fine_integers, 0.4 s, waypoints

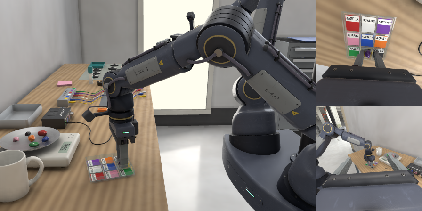R 295 -329 295, 68 73 -7, 73 -68 -1, 110. L 502 -80 17, 0 0 -100, 13 -99 0, 31. Camera 560 668 435, -20 -93 -32, -98 20 1
29501,-32867,29506,-18053,-7751,-16735,11000,50248,-8020,1679,-31337,-2037,23,3102

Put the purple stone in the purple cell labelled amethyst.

29521,-32876,29497,-18053,-7765,-16745,11000,50231,-8084,1697,-31350,-2037,-94,2802
